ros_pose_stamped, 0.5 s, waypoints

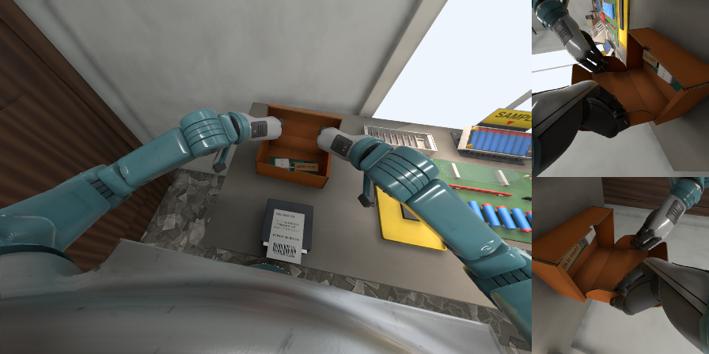R 510 -98 949, 80 -20 -57, 28 96 6, 0, tips 15 37 124, 21 50 124, 4 53 125. L 521 87 948, 81 12 -57, -18 98 -5, 0, tips 16 -40 123, 21 -52 124, 4 -54 124. Base. Camera 150 14 1304, 50 10 -86, 20 -98 0
right_pose: {position: {x: 0.5101, y: -0.0982, z: 0.9486}, orientation: {x: 0.137, y: 0.876, z: -0.040, w: 0.460}}
right_gripper: {position: 0.0000}
right_thumb: {thumb_x: 0.0152, thumb_y: 0.0373, thumb_z: 0.1237}
right_index: {index_x: 0.0207, index_y: 0.0505, index_z: 0.1244}
right_middle: {middle_x: 0.0042, middle_y: 0.0534, middle_z: 0.1249}
left_pose: {position: {x: 0.5214, y: 0.0866, z: 0.9476}, orientation: {x: -0.093, y: 0.882, z: 0.019, w: 0.461}}
left_gripper: {position: 0.0000}
left_thumb: {thumb_x: 0.0157, thumb_y: -0.0396, thumb_z: 0.1229}
left_index: {index_x: 0.0211, index_y: -0.0516, index_z: 0.1236}
left_middle: {middle_x: 0.0042, middle_y: -0.0541, middle_z: 0.1243}
base: {forward: 0.0000, left: 0.0000, turn_left: 0.000}

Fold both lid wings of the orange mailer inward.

right_pose: {position: {x: 0.4953, y: -0.0934, z: 0.9244}, orientation: {x: 0.191, y: 0.801, z: -0.006, w: 0.568}}
right_thumb: {thumb_x: 0.0168, thumb_y: 0.0449, thumb_z: 0.1215}
right_index: {index_x: 0.0207, index_y: 0.0485, index_z: 0.1234}
right_middle: {middle_x: 0.0042, middle_y: 0.0504, middle_z: 0.1239}
left_pose: {position: {x: 0.5061, y: 0.0810, z: 0.9344}, orientation: {x: -0.178, y: 0.832, z: 0.022, w: 0.524}}
left_thumb: {thumb_x: 0.0167, thumb_y: -0.0512, thumb_z: 0.1192}
left_index: {index_x: 0.0205, index_y: -0.0448, index_z: 0.1209}
left_middle: {middle_x: 0.0046, middle_y: -0.0490, middle_z: 0.1225}
